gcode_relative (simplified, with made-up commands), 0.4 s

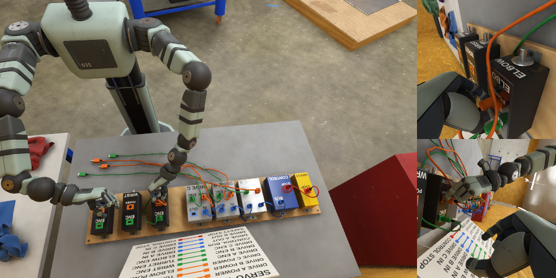R 646 48 1026, 63 46 -63, -45 87 19, 20, tips 12 16 104, 12 62 105, 5 36 62, -8 34 55. L 603 193 907, 71 7 -70, 0 99 10, 1, tips 8 -36 101, 12 -60 106, 6 -38 53, -8 -37 47. Base. Camera 828 319 1778, -48 9 -87, 12 99 4

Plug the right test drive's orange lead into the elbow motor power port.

T1 G91 G1 X1.0 Y0.9 Z-0.7 A0.0 B0.0 C0.0 S20.2
T2 G91 G1 X2.2 Y-12.0 Z14.5 A0.0 B0.0 C0.0 S7.0
T2 M100 (thumb) -4.1 44.4 19.1
T2 M100 (index) -7.8 -42.2 20.5
T2 M100 (middle) -1.0 2.0 6.1
T2 M100 (ring) 0.0 1.2 6.4
